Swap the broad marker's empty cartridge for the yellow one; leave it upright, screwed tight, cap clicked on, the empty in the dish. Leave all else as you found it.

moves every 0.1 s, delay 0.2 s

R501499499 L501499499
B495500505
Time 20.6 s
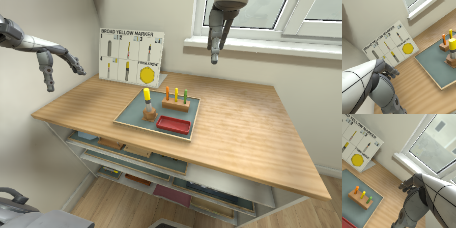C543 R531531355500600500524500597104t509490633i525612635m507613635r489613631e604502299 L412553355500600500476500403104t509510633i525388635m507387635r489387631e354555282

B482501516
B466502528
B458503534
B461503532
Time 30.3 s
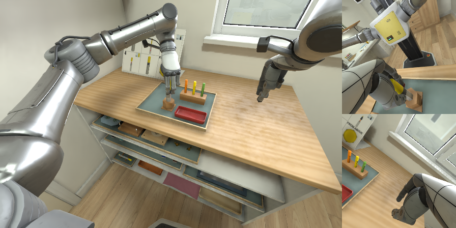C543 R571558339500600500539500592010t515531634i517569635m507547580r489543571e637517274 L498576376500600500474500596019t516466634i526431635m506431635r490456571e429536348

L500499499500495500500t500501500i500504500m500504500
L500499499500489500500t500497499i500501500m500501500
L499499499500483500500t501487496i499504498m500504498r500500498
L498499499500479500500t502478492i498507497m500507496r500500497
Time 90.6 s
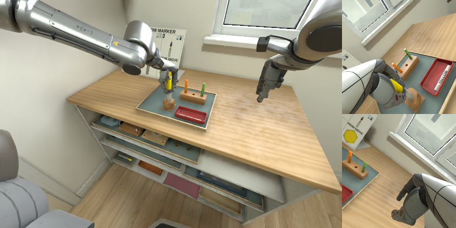C543 R571557339500600500539500592014t515529634i516572636m507547580r489543571e637519275 L498575376499600500420499441012t516465634i527437635m507436635r489453560e403496323

L499500500499540500500t494484495e491551524
L500500499499547500500t494484495e501557529
L500500498499553500500t494484495
L500500498499558500500t494483494
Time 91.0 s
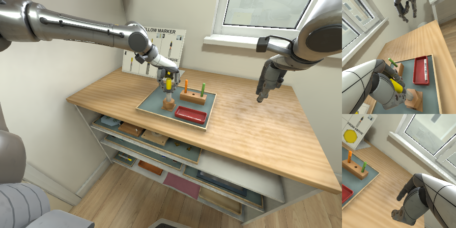C543 R571558339500600500539500592014t515529634i516572636m507547580r489543571e637519274 L498576376499600501400499494013t516465634i527437635m507436635r489453560e400513331

L501500498499559500500t494483494e545528530
L500500498499559501500t494483494
L500500498499557501500t494484495
L500500498499549502500t494484495e553509518
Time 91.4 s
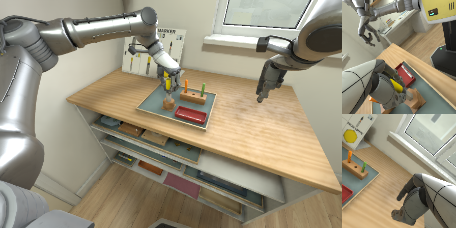C543 R571557339500600500539500592014t515529634i516572636m507547580r489543571e637518274 L498575376501600501428500569012t516465634i527437635m507436635r489453560e414525342

L500500499500539502500t494484495e544500511
L500499499500523502500t494484495
Lt494484495
L499500499t494483495
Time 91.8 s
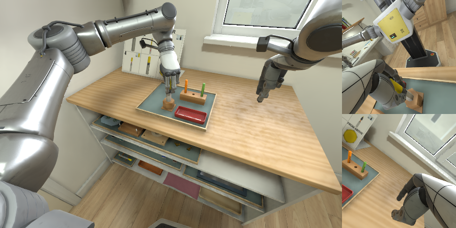C543 R571557339500600500539500592014t515529634i516572636m507547580r489543571e637518274 L498575376502600500474501597013t516465634i527437635m507436635r489453560e428527346

Lt494483495
Lt495488496i498507498m500504498
L499500499500498501500t498496499i499502500m500502500
L499500499500497500500t500501500i500499500m500499500
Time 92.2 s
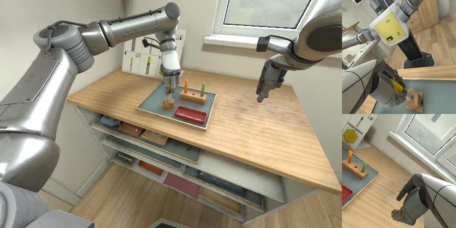C543 R571557339500600500539500592014t515529634i516572636m507547580r489543571e637518274 L498575376500600500475501597013t516465634i527437635m507436635r489453560e430527346

L499500499500495500500
L499500499500493500500t500501500m500499500
L500500499500483500500i500499500m500499500
L500499498501471500500t500503500i500497500m500497500e475494493
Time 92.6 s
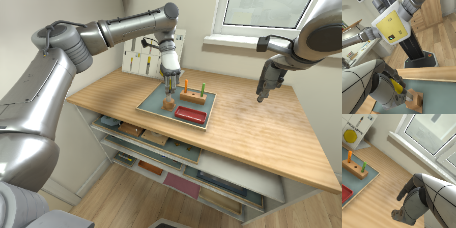C543 R571557339500600500539500592014t515529634i516572636m507547580r489543571e637518274 L498576376500600499469501595016t516467634i527435636m507434635r489453560e428527346

L499499499501457500500t499504500i500495500m500496500
L498498499501448500500t499504499i500497500e454486481
L498499499500443499500t500501500i500496500m500497500r500502504
L499498499501442498500t500499500i499497500r500501505e456477473
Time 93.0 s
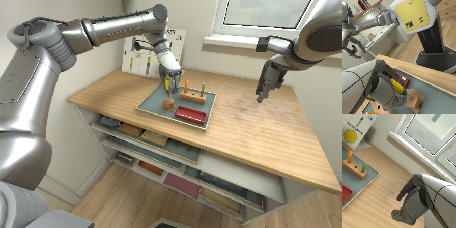C543 R571558339500600500539500592014t515529634i516572636m507547580r489543571e637518274 L498576376498600500424499565024t515471634i527431636m507430635r489453560e414523341

L500498499501444498500i499498500r500501506
L500498499501448499500r500501506e477468474
L500499498501451499500e490463476
L501498498502456499500r500502504
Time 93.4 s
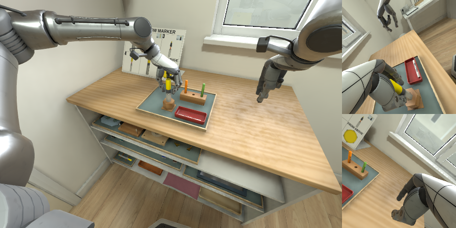C543 R571558339500600500539500592014t515529634i516572636m507547580r489543571e637519274 L498576376498600499400498493025t515470634i526429636m507429635r489455567e400512331

L501498497502458498500r500501502
L501498498501457499500
L500498499501455499500
L501499500501452500500
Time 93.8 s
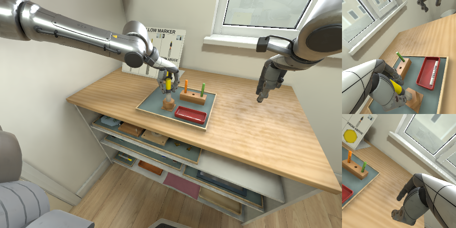C543 R571558339500600500539500592014t515529634i516572636m507547580r489543571e637519275 L498576376499600499423499436025t515470634i526429636m507429635r489457571e400502325

L501499499502447500500
L501498499502444500500
L501498500502442501500e553483514
L501498500501442501500
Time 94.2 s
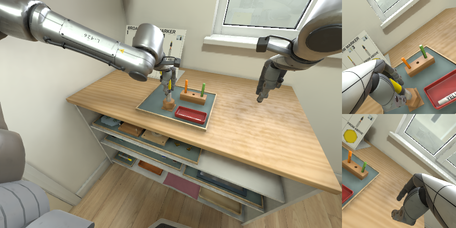C543 R571558339500600500539500592014t515529634i516572636m507547580r489543571e637519274 L498576376501600499484499401025t515470634i526429636m507429635r489457571e409500329

L501498500501441502500e565483510
L500498499500441502500
L500498499500442502500
L500499499500446502500e551500505
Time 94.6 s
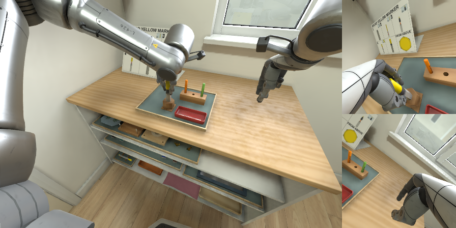C543 R571558339500600500539500592014t515529634i516572636m507547580r489543571e637519275 L498576376501600500562499421025t515470634i526429636m507429635r489457571e432494333

L500499499500455502500e546497500
L500498498500468501500e536493495
L499498498500484501500
L499498499500495501500
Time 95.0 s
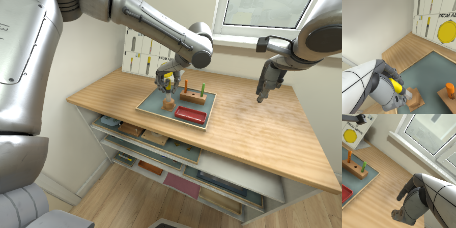C543 R571558339500600500539500592014t515529634i516572636m507547580r489543571e637518274 L498576376501600500596499473025t515470634i526429636m507429635r489457571e449492333

hold
hold
L499498500500501500500t500497500i500504500m500503500
L498498500500502500500t501496500i500506500m500505500
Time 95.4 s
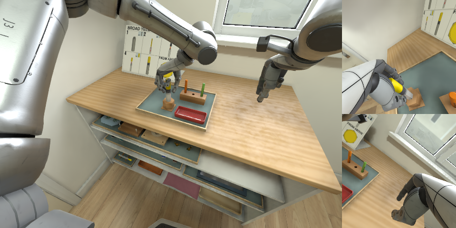C543 R571557339500600500539500592014t515529634i516572636m507547580r489543571e637518274 L498576376500600500597500478025t515470634i526429636m507429635r489457571e451491333

L498497500500502500500t501496500i500506500m500505500
L498498500500502500500t501496500i500506500m500505500
L499498500500503500500t501496500i500506500m500505500
L499499500500506500500t500501500i499501500m500506500
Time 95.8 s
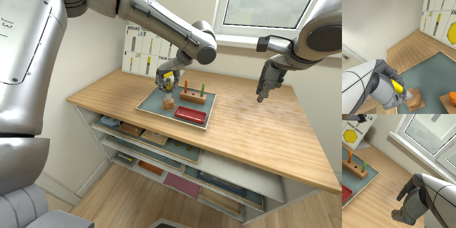C543 R571557339500600500539500592014t515529634i516572636m507547580r489543571e637518274 L498575376500600500597500475016t516467634i526435636m507434636r489457571e450491332

L499499499500516500500t501494498i499504498m500502498
L499499499500528499500t501486496i498506497m500504497r500500497
L499499499500542499500t502480494i498509497m500505496e467497497
L499499499500552499500t502482494m500507497r500500497
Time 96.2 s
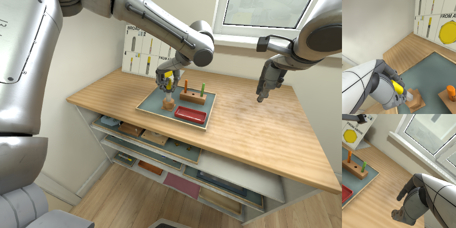C543 R571557339500600500539500592014t515529634i516572636m507547580r489543571e637518274 L497575376499600499589500455014t516466634i526436635m507436635r489457570e445490332

L499499499501557499500t501483495r500500497e447505495
L499499499500558499500t501484495i499510497r500500497
L499500499500559499500t501484495m499508497r500500497e439516493
L499500499500559499500t501484495r500499497
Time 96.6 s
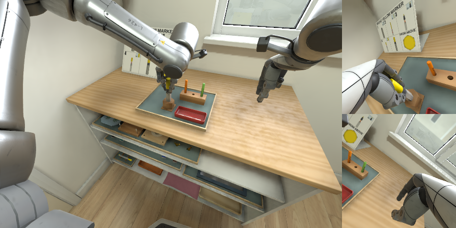C543 R571557339500600500539500592014t515529634i516572636m507547580r489543571e637518274 L498575377499600500533500406013t516465634i526436636m507435635r489457566e426491330

L498499498500558498500t501484495r500499497
L498499499500557498500t501484495r500499497e456518489
L498499499500552498500t501484495r500499498
L499499499500547499500t501484495r500499498
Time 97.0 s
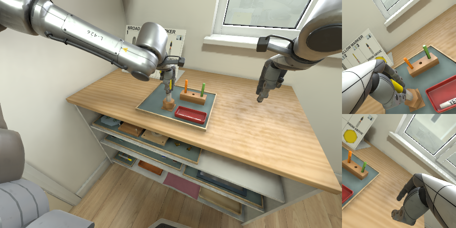C543 R571557339500600500539500592014t515529634i516572636m507547580r489543571e637518274 L498575376498600500454499411012t516465634i527437636m506436635r489455562e405499326

L499499500499543499500t501484495r500498499
L500499501499541499500t501484495e496517508
L500499500499540499500t501484495e494536517
L499499500499543499500t501484495m500507497e497550524
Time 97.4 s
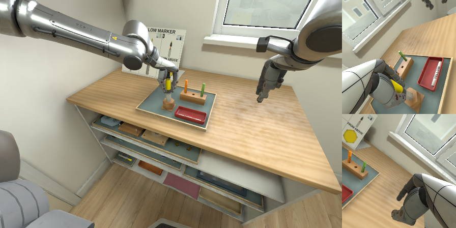C543 R571558339500600500539500592014t515529634i516572636m507547580r489543571e637519275 L498575376499600500410499456012t516465634i527437636m506436635r489453560e400502325

L499499499499550499500t501484495
L500499499499556499500t501484495
L501499498499559500500t501484495
L501499499498559500500t501484495e549526530
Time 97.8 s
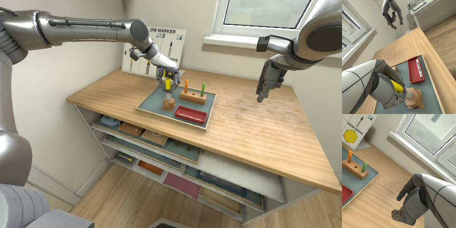C543 R571557339500600500539500592014t515529634i516572636m507547580r489543571e637518274 L497575376500600502402499522012t516465634i527437636m507436635r489453560e402519334

L500499499498559501500t501484495
L500499499499555501500t501484495e557513522
L501499498499546501500t501484495e551503515
L501499498499532501500t501484495
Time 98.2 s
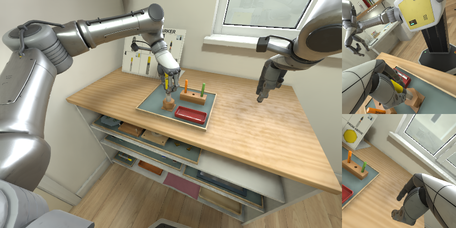C543 R571558339500600500539500592014t515529634i516572636m507547580r489543571e637518274 L497575376501600501448500586012t516465634i527437636m506436635r489453560e421527344

L500498498499517502500t501484495
L499499499t501484495
Lt501484495
Lt501484495
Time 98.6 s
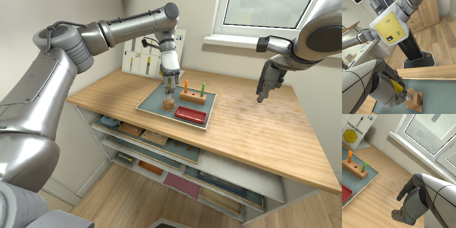C543 R571558339500600500539500592014t515529634i516572636m507547580r489543571e637518274 L497575376500600499476501597012t516465634i527437636m506436635r489453560e430527347

Lt501484495
L499499499500499500500t500491497i498505498m500504498
L499499499501497500500t500499500i500501500m500501500
L499499499501496500500t500501500i500499500m500499500
L499499499500495500500
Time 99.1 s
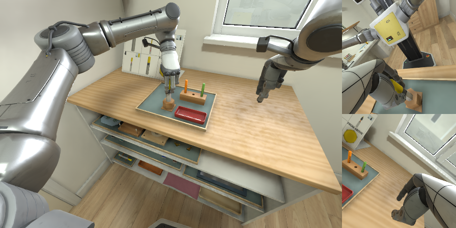C543 R571558339500600500539500592014t515529634i516572636m507547580r489543571e637518274 L497575376500600500474500597014t516466634i526436636m507436635r489453560e429527346

L500499499500490499500t500500499i500499500m500499500
L500499499500479499500t500501500i500499500m500499500e483496495
L499499498500465500500t499504500i500495500m500495500
L499499498500453500500t499505500i499493499m500494499r500502505
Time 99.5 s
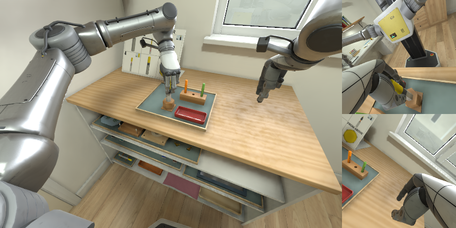C543 R571558339500600500539500592014t515529634i516572636m507547580r489543571e637518274 L497575376500600500459500591017t516467634i527435636m507434636r489453560e425526345

L499499499500445499500t499503500m500496500r500501506e452485479
L499499499501442499500t500501500i499498500r500501506
L499498499501443499500t500499500r500501505
L500498498501446499500r500502504e470472473
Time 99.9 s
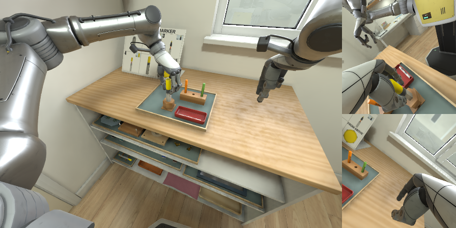C543 R571557339500600500539500592014t515529634i516572636m507547580r489543571e637518274 L498576376498600500409498541027t515472634i526428635m507428635r489455566e408520337

L500499499501448498500t500499500r500501503
L500498498501452498500r500501502e492464477
L500499498501456499500
L500498497501457499500r500500501
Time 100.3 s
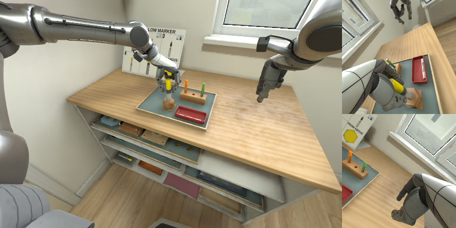C543 R571557339500600500539500592014t515529634i516572636m507547580r489543571e637518274 L497576377499600499405499470026t515470634i525429636m507429636r489456571e399507327

L501499498501456499500
L501499499502454499500
L501499500502449500500
L501499499501445500500
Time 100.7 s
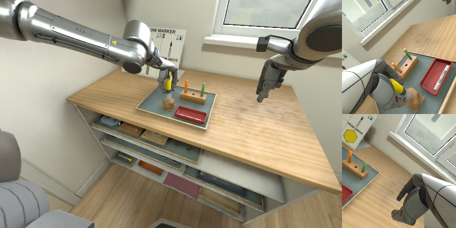C543 R571557339500600500539500592014t515529634i516572636m507547580r489543571e637518274 L498575376500600499440499420026t515470634i525429636m507429636r489457571e401501325

L501499499501442501500
L501499499501442501500e558482514
L501499500501442502500
L500498500500441502500
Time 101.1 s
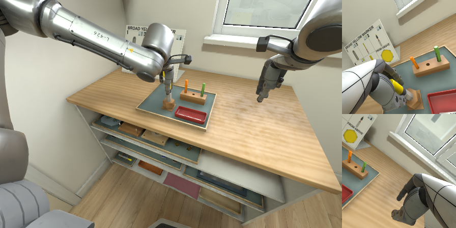C543 R571557339500600500539500592014t515529634i516572636m507547580r489543571e637518274 L498576376501600499515499401026t515470634i525429636m507429636r489456572e417497331

L500498499500441502500e562492507
L499499499500443502500
L500498498500450502500e548500504
L499499498500460502500e542495498
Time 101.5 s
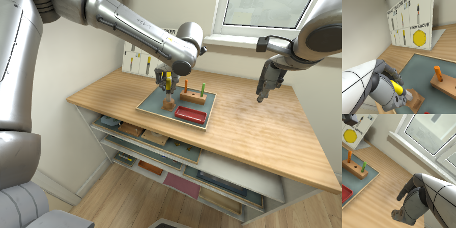C543 R571557339500600500539500592014t515529634i516572636m507547580r489543571e637518274 L498575377501600500582499443026t515470634i525429636m507429636r489456572e439493334

L499499499500476502500
L500498499500490501500
R499499499
hold
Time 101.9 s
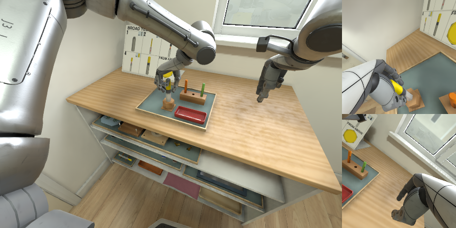C543 R571558339500600500539500592014t515529634i516572636m507547580r489543571e637518274 L498575376500600500598500478026t515470634i525429636m507429636r489456572e450492333

Lt500499500i500503500m500502500
L499499499500501500500t501496501i500506500m500505500
L499499499500502500500i500506500m500505500
L499499499500502500500t501495500i500507500m500506500
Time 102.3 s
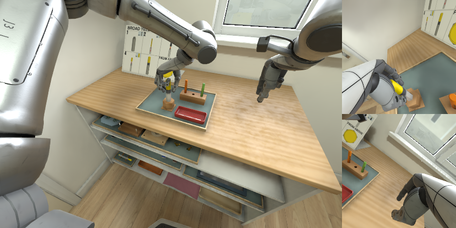C543 R571558339500600500539500592014t515529634i516572636m507547580r489543571e637518274 L498575376500600500597500478022t515469634i525431636m507431636r489456572e450492333

L499500499500502500500t501494500i500507500m500506500e502500500
L499500499500503500500t500498499i500502499m500503499e501499499
L499500499500505500500t501491498i499504498m500502498r500500499
L499500500500515500500t502485495i499506497m500505497r500500497
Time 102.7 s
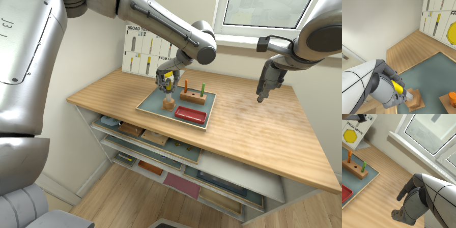C543 R571558339500600500539500592014t515529634i516572636m507547580r489543571e637519274 L498575376500600500597500474015t516467635i526437637m507435636r489456572e450491332

L499499500500527500500t502480494i498509497m500507497
L499499499500541499500t502481494m500508497r500500497
L499499499500551499500t502482494i498510496m500509496r500500497e455500497
L498499499500557499500t502483494r500500497
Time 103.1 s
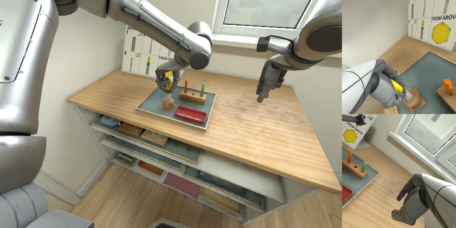C543 R571558339500600500539500592014t515529634i516572636m507547580r489543571e637518274 L498575377499600499582500442013t516464634i526436636m507435635r489456568e442490332

L498499499500559499500t502482494i498510497r500500497e441510495
L499500499500558499500t502482494i498509497r500499497
L499499499500558499500t502482494r500499497e441519491
L499499499500559498500t502482495r500499497
